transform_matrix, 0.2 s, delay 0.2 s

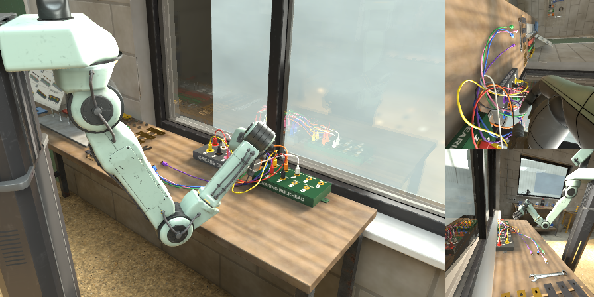R 539 271 137, 59 50 -64, -63 77 3, 11, tips 22 35 129, 24 78 131, 8 52 89, -14 49 79. Base. Camera 182 -883 742, 19 88 -44, 98 -21 0
matrix: -0.508 -0.632 0.586 0.539 -0.388 0.775 0.499 0.271 -0.769 0.026 -0.639 0.137; gripper: 0.011; thumb: 0.022 0.035 0.129; index: 0.024 0.078 0.131; middle: 0.008 0.052 0.089; ring: -0.014 0.049 0.079
base: 0.000 0.000 0.000

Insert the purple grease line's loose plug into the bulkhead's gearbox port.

matrix: -0.784 -0.333 0.524 0.474 -0.273 0.943 0.189 0.333 -0.557 0.005 -0.831 0.137; index: 0.023 0.078 0.131
